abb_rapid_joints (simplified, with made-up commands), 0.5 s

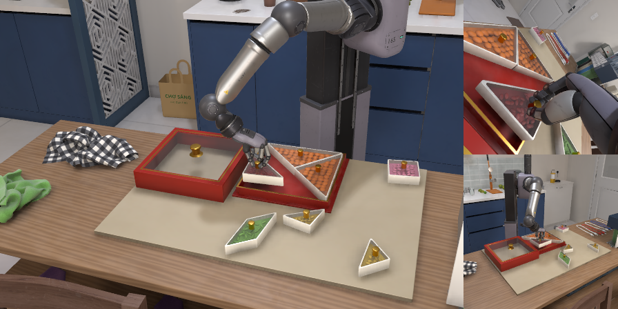R joints 147 68 -76 69 -130 82 23, 148 -565 96, 6 6 -100, 75 66 9, 6, tips 12 27 105, 20 45 106, 5 47 105, -8 36 47. Torso joints 800. Base. Camera 1122 -1307 852, -71 48 -51, 59 81 -6
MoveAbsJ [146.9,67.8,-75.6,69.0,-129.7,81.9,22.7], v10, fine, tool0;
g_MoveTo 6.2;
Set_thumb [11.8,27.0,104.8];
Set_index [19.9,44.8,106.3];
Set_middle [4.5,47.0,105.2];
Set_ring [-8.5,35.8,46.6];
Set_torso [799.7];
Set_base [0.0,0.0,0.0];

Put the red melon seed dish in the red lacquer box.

MoveAbsJ [147.0,67.1,-75.8,72.0,-127.7,78.5,21.7], v30, fine, tool0;
g_MoveTo 0.0;
Set_thumb [14.8,39.1,100.8];
Set_index [18.3,38.1,103.9];
Set_middle [5.5,43.0,103.2];
Set_base [0.0,-0.1,0.0];
